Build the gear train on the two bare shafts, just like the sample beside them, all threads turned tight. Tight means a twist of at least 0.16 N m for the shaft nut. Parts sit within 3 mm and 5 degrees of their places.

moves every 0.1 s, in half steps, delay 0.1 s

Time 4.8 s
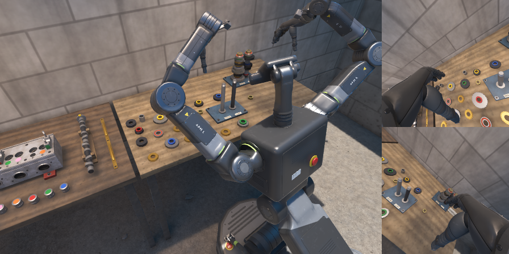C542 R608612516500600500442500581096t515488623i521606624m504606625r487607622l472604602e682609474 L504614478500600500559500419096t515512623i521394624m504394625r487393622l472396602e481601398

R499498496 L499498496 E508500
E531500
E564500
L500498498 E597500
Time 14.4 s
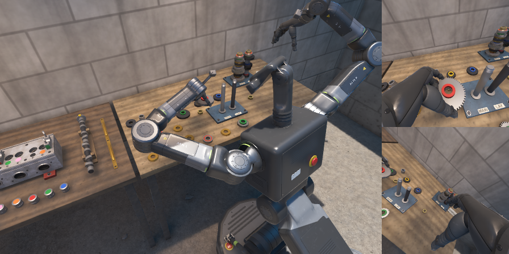C542 R608612516500600500442500581096t515488623i521606624m504606625r487607622l472604602e682609474 L514663494541587527556500417059t514504625i515405626m506456563r490459557l478459552e462631398

L569410546500500500500r499499499l500499499
L585440554500514500500
L588474554500522500500
L575502547502524499500e535500561
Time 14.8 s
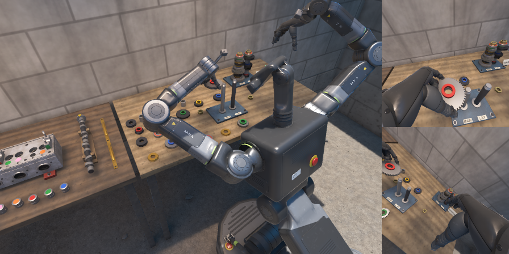C542 R608612516500600500442500581096t515488623i521606624m504606625r487607622l472604602e682609474 L529649504542587526554499416059t514504625i515405626m506455563r490458556l478458551e471624413

L551512529502520499500
L524508512
hold
L498494497503500500500
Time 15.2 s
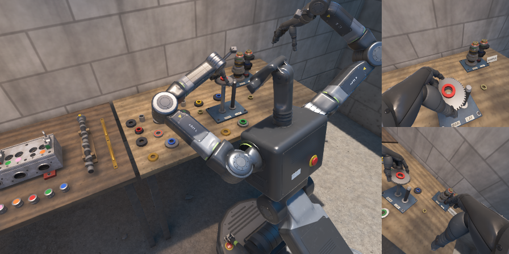C542 R608612516500600500442500581096t515488623i521606624m504606625r487607622l472604602e682609474 L538651509545587521544499410059t514504625i515405626m506455563r490458556l478458551e474625418

hold
hold
L498506497
L496516495
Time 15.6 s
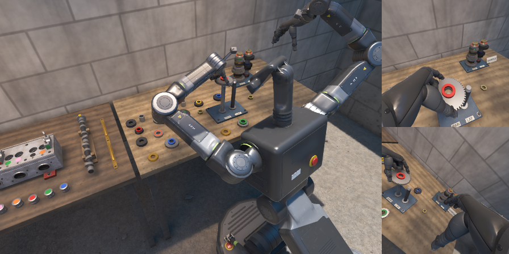C542 R608612516500600500442500581096t515488623i521606624m504606625r487607622l472604602e682609474 L538651509545587522544500410059t514504625i515405626m506455563r490458556l478458551e474625418

L496526495
L498528497
L499544498
L498560497
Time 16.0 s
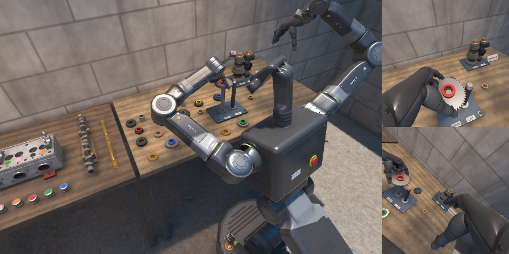C542 R608612516500600500442500581096t515488623i521606624m504606625r487607622l472604602e682609474 L537657509545587522544500410059t514504625i515405626m506455563r490458556l478458551e473629418

L498580497e490536507
L498590497e489538506
L498596497e488548507
L498598497e490554510
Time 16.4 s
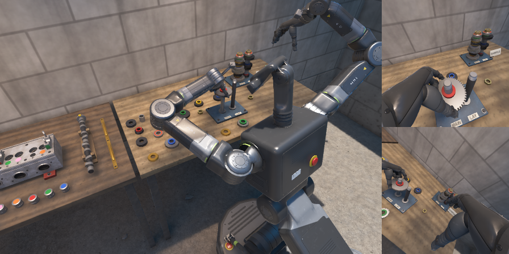C542 R608612516500600500442500581096t515488623i521606624m504606625r487607622l472604602e682609474 L537673509545587522544500410059t515504625i515405626m506455563r490458556l478458551e470636419

L500596497e493554510
L499592496e494552509
L499578496e496548508
L500560497e498538507
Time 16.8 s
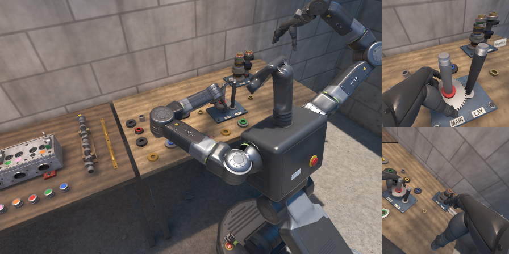C542 R608612516500600500442500581096t515488623i521606624m504606625r487607622l472604602e682609474 L537692509545587522544500410059t515504625i515406626m506455563r490458556l478458551e469647421

L500530497e501518504
hold
L499498496
hold
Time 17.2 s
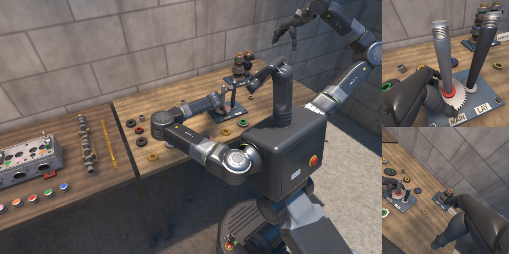C542 R608612516500600500442500581096t515488623i521606624m504606625r487607622l472604602e682609474 L537698509545587522544500410059t515504625i515406626m506455563r490458556l478458551e469649422

hold
L499500498t500471501i502531500r500499500
Lt500477502i501522501m500500501
Lt500490502i500505502m500501505r500501502l501501501
L500500497t500503499i500492499m500500506r500502506l500500503
Lt500508498i501492498m500500506r500502508l501503505
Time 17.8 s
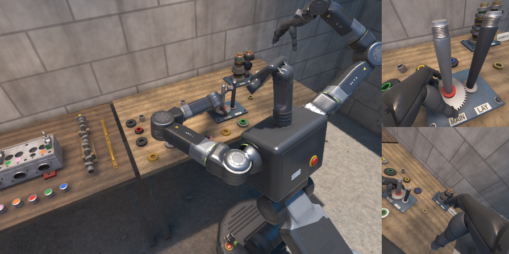C542 R608612516500600500442500581096t515488623i521606624m504606625r487607622l472604602e682609474 L537698509545587522544500410060t515505625i515403626m506456566r490458557l478458551e469649422

Li500493498m500500506l500502504
Lm500500505r500501505
Lm500500504r500500502l500500502
Li500498499r500500502
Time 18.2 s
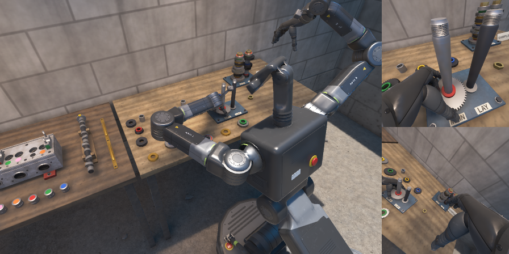C542 R608612516500600500442500581096t515488623i521606624m504606625r487607622l472604602e682609474 L537699509545587522544500410071t515512623i515396624m506456573r490460565l478460556e469649422

L484488489t500495501i500506501l501500503
L458476477t500489501i500512501
L430466463t500486501i500511500
L410468450t500488497e458480414
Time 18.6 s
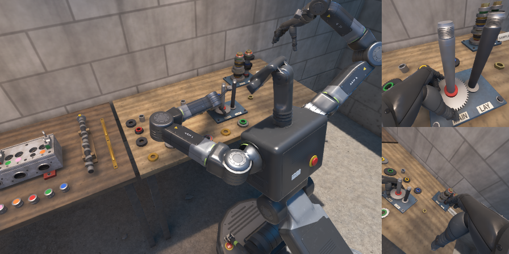C542 R608612516500600500442500581096t515488623i521606624m504606625r487607622l472604602e682609474 L533696507545587522544500410058t515504624i515406626m506456575r490460567l479461559e465648415

L399478445t500489491i500508490e457488402
L395492443t500493492i500505492e462496399
L397502445i500504492e468506399
L397504445t500498498i500501500
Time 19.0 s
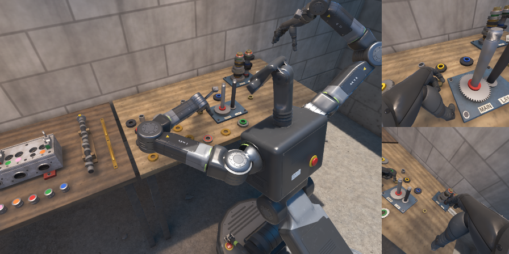C542 R608612516500600500442500581096t515488623i521606624m504606625r487607622l472604602e682609474 L513693497545587522544500410040t516491617i515416618m506456575r490460567l479461559e457647396

L395504443t499493498i500506500m500500498r500500498l500500499
L395504443t499498499i500501500m500500499r500500499l500501500
L395506443t500495499i500505498m500500498r500500498l500500499
L398510444t501493499i501507498m500500497r500500497l501500497e498512420
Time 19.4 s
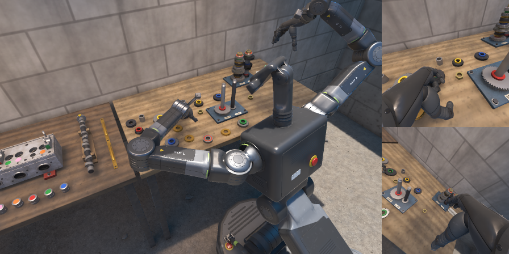C542 R608612516500600500442500581096t515488623i521606624m504606625r487607622l472604602e682609474 L493694487545587522544500410034t515487615i515419617m506456573r490460565l478461559e454650378

L413524453t501491498i501509498e501512437
L441540467m500500497r500500497
L468542481t499508499i499492498m500500503r500500503l500500503
L488526491r500500502
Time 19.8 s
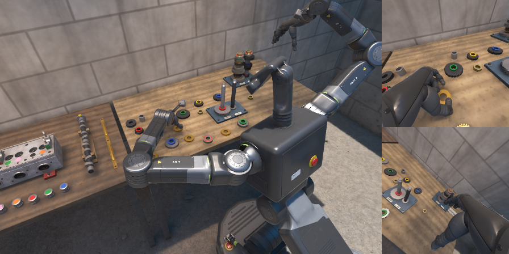C542 R608612516500600500442500581096t515488623i521606624m504606625r487607622l472604602e682609474 L478700479545586522544500410022t516478613i516428615m506456570r490460562l479461556e454653369

Lr500500502
Lr500500501l500500501
hold
Lr500500501
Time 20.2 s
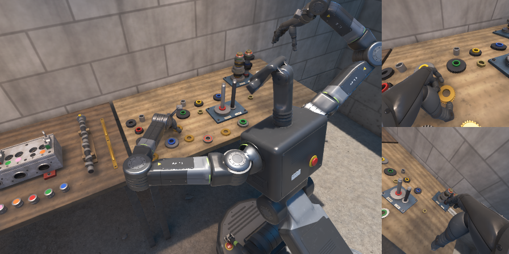C542 R608612516500600500442500581096t515488623i521606624m504606625r487607622l472604602e682609474 L477702479545587522544500410037t515488613i515418613m506456574r490460565l479461559e454654368

hold
hold
L503498500
hold
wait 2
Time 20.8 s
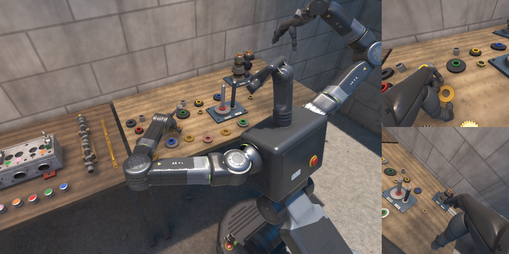C542 R608612516500600500442500581096t515488623i521606624m504606625r487607622l472604602e682609474 L477702479545587522544500410037t515488613i515418613m506456574r490460566l479461559e454653369

L500510500
L500522500
L500530500
L500524500
L502514499
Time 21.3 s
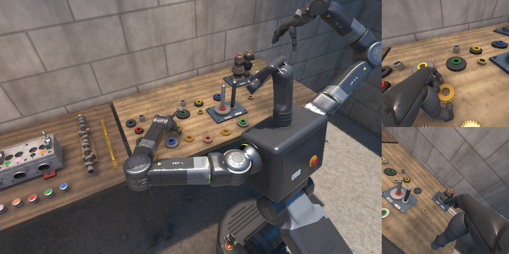C542 R608612516500600500442500581096t515488623i521606624m504606625r487607622l472604602e682609474 L477706480545587522544500410037t515489612i515418613m506456574r490460566l479461559e454655369

hold
hold
hold
Lt500495495i501505495
hold
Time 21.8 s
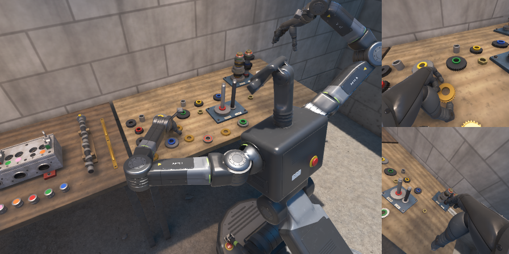C542 R608612516500600500442500581096t515488623i521606624m504606625r487607622l472604602e682609474 L477706479545587522544501410037t516488612i515418613m506456574r490460566l479461559e454655369

Li501505496
Lt499495499i500504499
L500500497t499499500i499500500
Lt500496499i500502499m500500499r500500499l500500499
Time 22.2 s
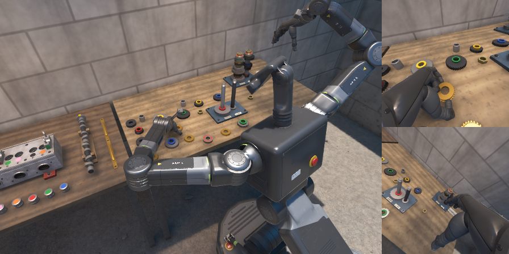C542 R608612516500600500442500581096t515488623i521606624m504606625r487607622l472604602e682609474 L477708480545587522544500410030t517484607i516423608m506456574r490460566l479461559e454656370

Lt500495499i501503499m500500497r500500497l500500497
Lt500495499i501505499
L500496497m500500497r500500497
L500490497m500500497r500499498l501499498
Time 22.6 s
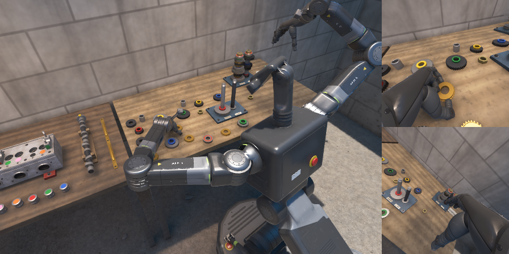C542 R608612516500600500442500581096t515488623i521606624m504606625r487607622l472604602e682609474 L477708480545587522544500410029t517483607i516422608m506456571r490460563l478461557e454656369

L506468501t499495499m500500497r500499498l501499498
L515440506t500494498i501506498m500500497r500499498l501499498
L531416515t500493498i501507498m500500497r500500497l500500498e501466514
L550408523e502456533
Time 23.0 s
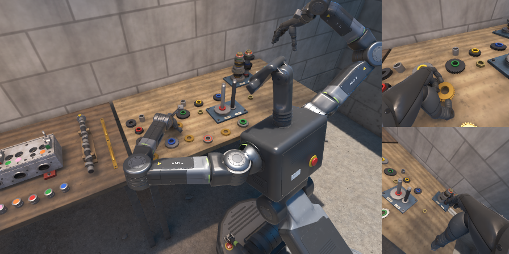C542 R608612516500600500442500581096t515488623i521606624m504606625r487607622l472604602e682609474 L479699481545587522544500410029t516483607i516422608m506456567r490459560l479460554e454652370

L564408532t500493498i501508498m500500497r500499497l500500498
L574416539
L578418541
L580420540500502500500m500499499r499499499l500499499
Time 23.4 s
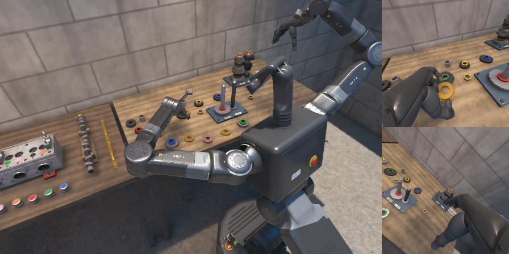C542 R608612516500600500442500581096t515488623i521606624m504606625r487607622l472604602e682609474 L493683488545587522544500410029t516482607i516422608m506456564r490458557l479460552e455644380

L579418539e518446564
L577418537
L577418537500502500500
L577416537
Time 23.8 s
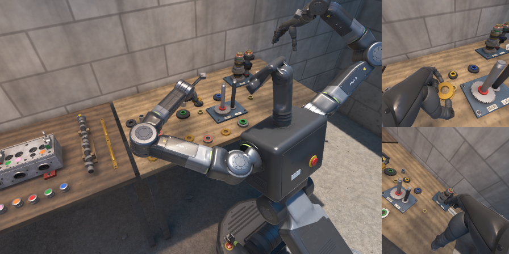C542 R608612516500600500442500581096t515488623i521606624m504606625r487607622l472604602e682609474 L508667495545587521543500410029t516482607i516422608m506455563r490458557l478459552e459634393

L579420539
L581424539e545446567
L587438543e553446571
L595458544e555454571
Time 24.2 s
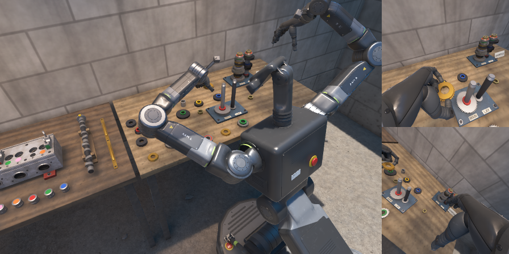C542 R608612516500600500442500581096t515488623i521606624m504606625r487607622l472604602e682609474 L524653503545587521543500410029t516482607i516422608m506455563r490458557l478459552e468624406

L590488540502498499500e550472567
L574512532e542486556
L547520520
L520514507
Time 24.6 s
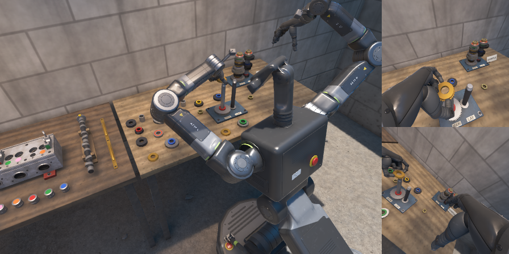C542 R608612516500600500442500581096t515488623i521606624m504606625r487607622l472604602e682609474 L539654510545587522543500410029t516482607i516422608m506455563r490458557l478459552e476620416

L504502499
hold
hold
hold
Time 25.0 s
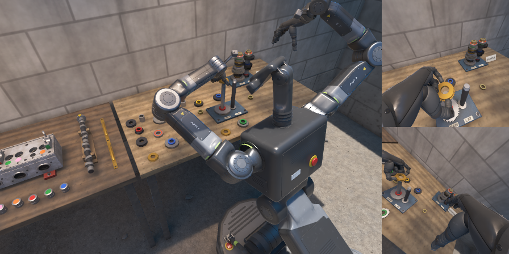C542 R608612516500600500442500581096t515488623i521606624m504606625r487607622l472604602e682609474 L540655510545586522543500410029t516482607i516422608m506455563r490458557l478459552e476620417

hold
hold
L496496495
hold
hold
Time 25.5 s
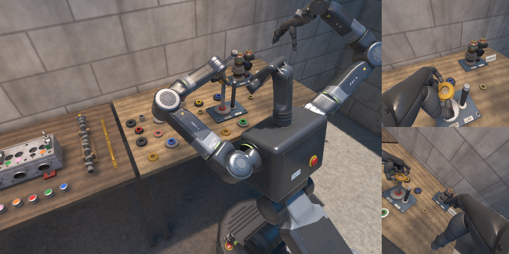C542 R608612516500600500442500581096t515488623i521606624m504606625r487607622l472604602e682609474 L539655510545586522543500410029t516482607i516422608m506455563r490458557l478459552e476620417

L500498497
hold
L500500497
L502508496
L502518493
L502528493
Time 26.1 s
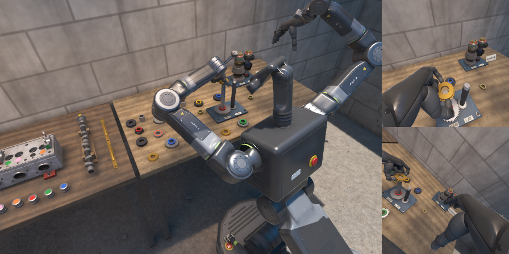C542 R608612516500600500442500581096t515488623i521606624m504606625r487607622l472604602e682609474 L540657510545586522543500410029t516482607i516422608m506455563r490458557l478459552e476621417

L499536496
L500554497
L499574498e493526510
L500592497
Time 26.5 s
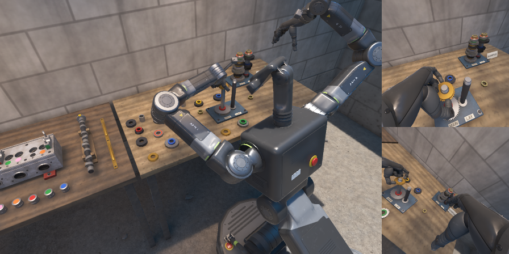C542 R608612516500600500442500581096t515488623i521606624m504606625r487607622l472604602e682609474 L540667510545587522543500410029t516482607i516422608m506455563r490458557l478459552e474625418

L500600497500498500500
L499604496
L499602496e492556519
L500588497e495548516
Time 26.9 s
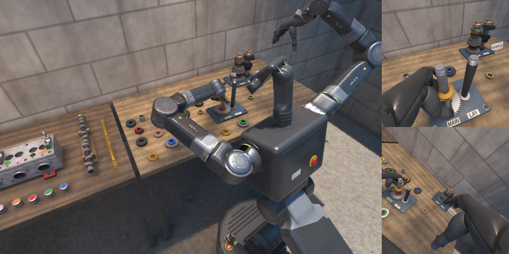C542 R608612516500600500442500581096t515488623i521606624m504606625r487607622l472604602e682609474 L540684509545587522544500410029t516482607i516422608m506455563r490458557l478459552e473632421

L500568497e497538512
L500536497
hold
hold
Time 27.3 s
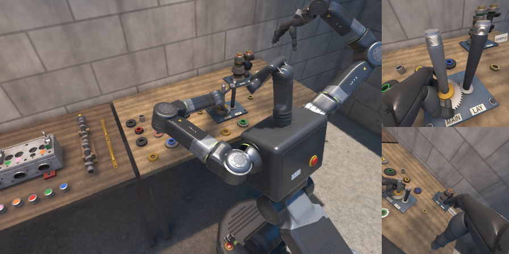C542 R608612516500600500442500581096t515488623i521606624m504606625r487607622l472604602e682609474 L540696509545587522544500410029t516482607i516422608m506455563r490458557l478459552e472640423

hold
Lt501494499i500507500r500499499l500500499
Lt503498507i499499509m500501501r500499500
Lt499508515i498486516m500501505r500500502l500500501
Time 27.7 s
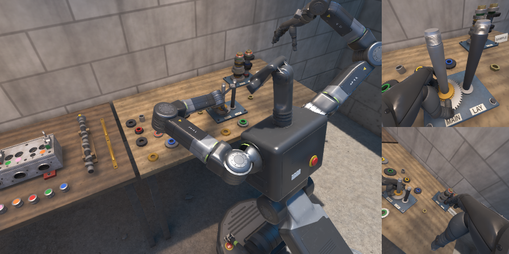C542 R608612516500600500442500581096t515488623i521606624m504606625r487607622l472604602e682609474 L540696509545587522544500410029t517482609i515422611m506455563r490457556l478459551e472640423

Lt498522516i498476513m500502508r500502506l501502503
Lt498528508i501478505m500501508r501504506l501501504
Lt499520501m500500506r500502506l501502506
L499500498t500510499r500500505
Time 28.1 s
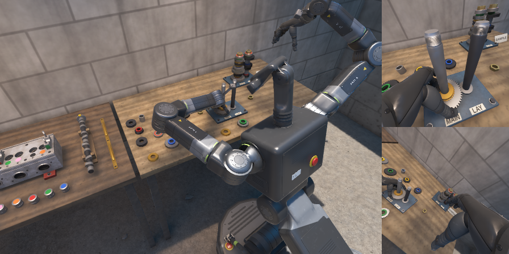C542 R608612516500600500442500581096t515488623i521606624m504606625r487607622l472604602e682609474 L540696509545587522544500410064t516506624i515396624m506457572r490460562l478460555e472640423

Li500499500l500501504
Lt500502500
hold
hold
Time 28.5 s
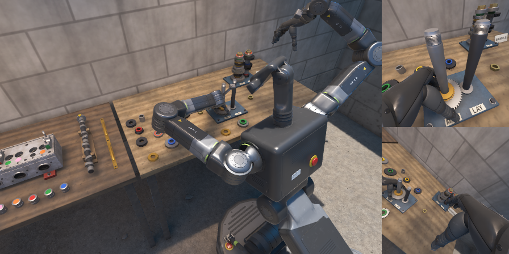C542 R608612516500600500442500581096t515488623i521606624m504606625r487607622l472604602e682609474 L540696509545587522544500410072t515512623i515394624m506456574r490460566l478461559e472640423

L468484484t500494502i500505502
L438470467t500490502i500511502
L409464451i500511501e452482411
L397470442i500505500e453484400
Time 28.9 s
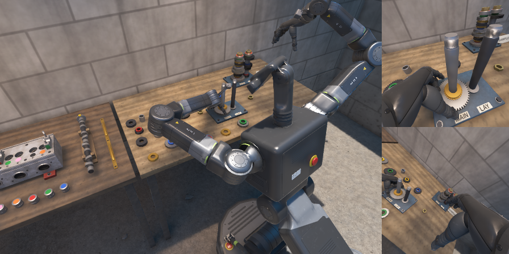C542 R608612516500600500442500581096t515488623i521606624m504606625r487607622l472604602e682609474 L530692505545587522544500410058t516503625i515405626m506456574r490460566l478461559e466638414

L390482440t500498500i500502500e457494395
L390490440t500498499e463500393
L390496440t499500500i500503500
L389498438t499496501i500508501m500500499r500500498l501499499
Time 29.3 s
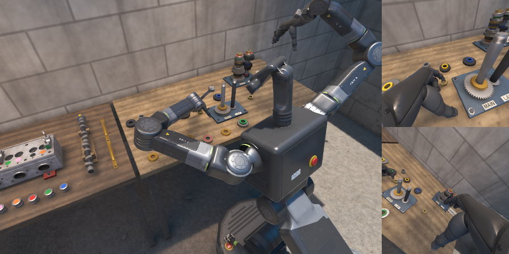C542 R608612516500600500442500581096t515488623i521606624m504606625r487607622l472604602e682609474 L509690494545586522544500410054t515501625i515407626m506456574r490460566l478461559e458638393

L387500439t500499500i499500500m500500501r500500499l501500500
L387500439t500494500i500502500m500500499l500500499
L389500441t500491500i500506500m500500497r500500497l500500498e494520412
L390500440t500502499i500497499m500500501r500500501l500500501e499520418
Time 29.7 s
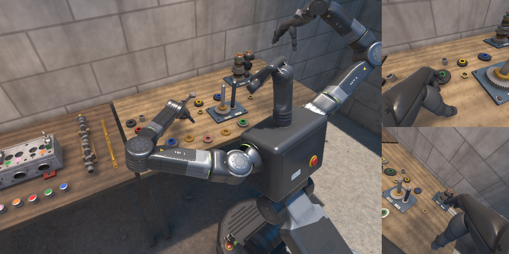C542 R608612516500600500442500581096t515488623i521606624m504606625r487607622l472604602e682609474 L487690483545586522544500410046t515495625i515412626m506456573r490460565l479461558e455643374

L390498440m500500502e502522426
L390498440e504528432
L390498440i500498500e505528444
L390500440e507520452
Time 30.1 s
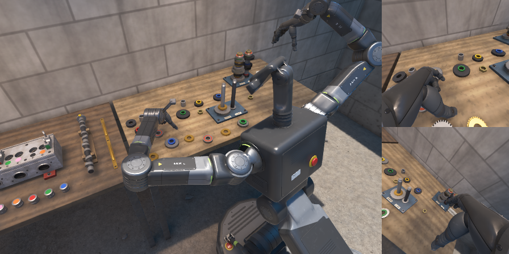C542 R608612516500600500442500581096t515488623i521606624m504606625r487607622l472604602e682609474 L465690472545586522544500410053t515500624i515407625m506456574r490460566l479461560e455648360

L390500440
L390500440
L392506438
L397514442
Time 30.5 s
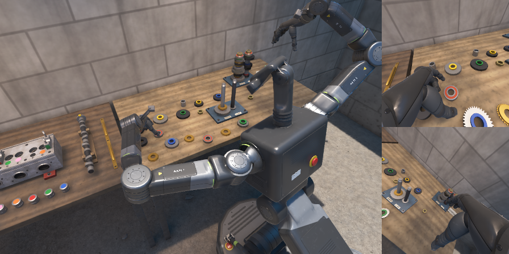C542 R608612516500600500442500581096t515488623i521606624m504606625r487607622l472604602e682609474 L444691461545586522544500410053t515500624i515407625m506456575r490460566l479461560e456651354

L417528455
L442540469
L471532484
hold
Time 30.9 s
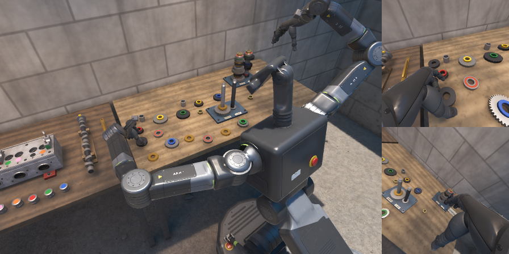C542 R608612516500600500442500581096t515488623i521606624m504606625r487607622l472604602e682609474 L431697455545586522544500410053t515500624i515407625m506456575r490460566l479461560e456654353

L502498499
hold
hold
hold
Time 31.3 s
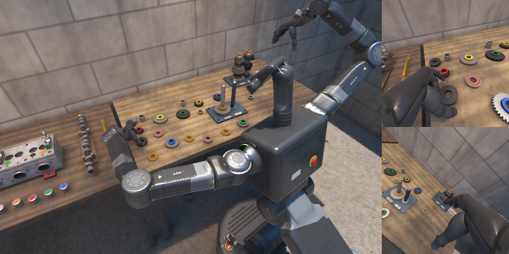C542 R608612516500600500442500581096t515488623i521606624m504606625r487607622l472604602e682609474 L431698454545586522544500410053t515500624i515407625m506456575r490460566l479461560e456654353

hold
L504496502
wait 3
L502510499t500496500i500503500
L500522500
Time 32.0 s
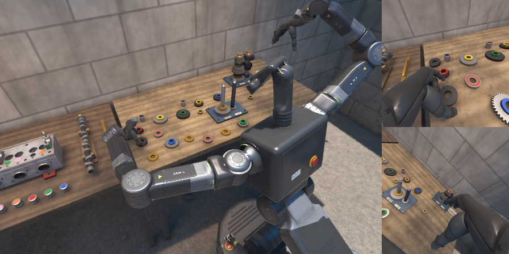C542 R608612516500600500442500581096t515488623i521606624m504606625r487607622l472604602e682609474 L431698455545586522544500410053t515500624i515407625m506456575r490460566l479461560e456655354

L500526500t500491501i500508501m500500498r500500498l500500498
L500522500t500498500i500501500m500500499r500501500l500500499
Lt500494500i500505500r500500499
Lt500502500i500499500m500500501r500500501l500500501
